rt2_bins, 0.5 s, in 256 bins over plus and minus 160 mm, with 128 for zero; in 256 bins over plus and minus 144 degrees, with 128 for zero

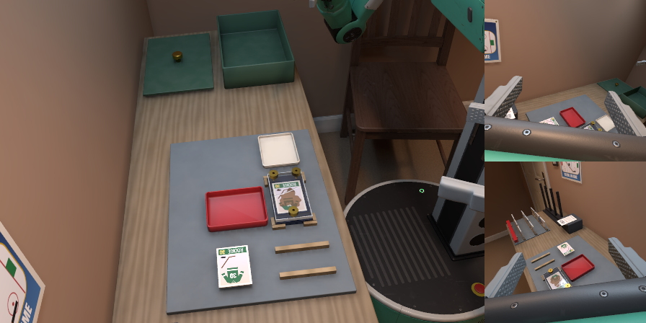R 486 -34 1187, 50 83 -26, 86 -51 3, 110. L 423 530 1274, 77 -63 -12, -64 -77 2, 110. Camera 680 830 1603, -7 -71 -70, -99 15 -6

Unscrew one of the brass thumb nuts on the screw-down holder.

0 132 141 107 128 142 123 147 135 116 98 132 132 122 46
